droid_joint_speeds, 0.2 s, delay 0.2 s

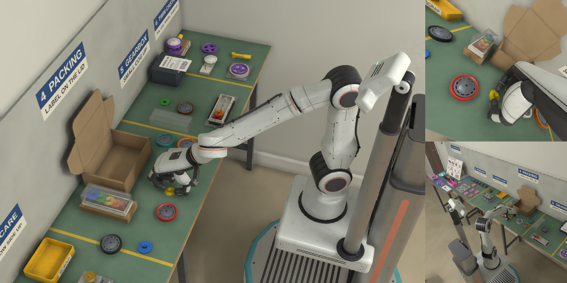R joints -26 -4 125 -46 32 49, 551 193 1, 5 1 -100, 100 -1 5, 13, tips 24 41 155, 25 89 157, 9 62 93, -14 59 82, -31 58 75. Torso joints 288. Base. Camera 43 1178 1380, 23 -65 -72, -94 -33 -1

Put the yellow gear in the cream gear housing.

[0.21, -0.19, 0.05, 0.32, 0.02, -0.48, 1.00, 0.000, 0.000, 0.000, 0.000, 0.000, 0.000, 0.000, 0.005, -0.002, -0.005, 0.007, -0.001, 0.000, 0.000, 0.000, 0.000, 0.000, 0.000, 0.00]
